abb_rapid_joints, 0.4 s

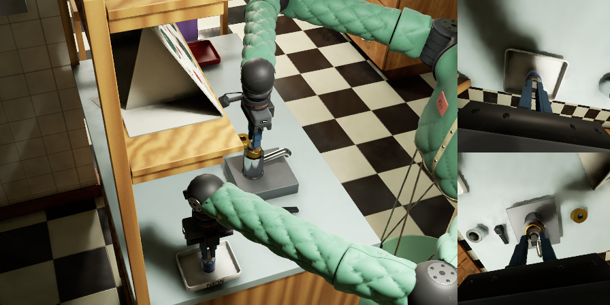R joints 98 30 -87 108 -81 94 -111, 697 -3 166, 0 0 -100, 17 -99 0, 24. L joints 98 46 -100 92 95 -85 -34, 855 279 65, 0 0 -100, -98 -18 0, 9. Torso joints 567. Base. Camera 933 1125 1185, -11 -72 -68, -99 14 1
T_ROB_R: MoveAbsJ [98.4,30.5,-87.3,108.5,-81.5,94.1,-111.2], vmax, fine, tool0;
T_ROB_R: g_MoveTo 24.3;
T_ROB_L: MoveAbsJ [98.1,46.1,-100.1,92.3,94.9,-85.3,-34.2], vmax, fine, tool0;
T_ROB_L: g_MoveTo 8.7;
Set_torso [567.1];
Set_base [0.0,0.0,0.0];

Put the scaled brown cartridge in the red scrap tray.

T_ROB_R: MoveAbsJ [98.7,30.4,-87.1,108.4,-81.1,94.4,-111.2], vmax, fine, tool0;
T_ROB_R: g_MoveTo 0.0;
T_ROB_L: MoveAbsJ [98.4,46.1,-99.9,92.3,95.2,-85.7,-34.3], vmax, fine, tool0;
T_ROB_L: g_MoveTo 0.0;
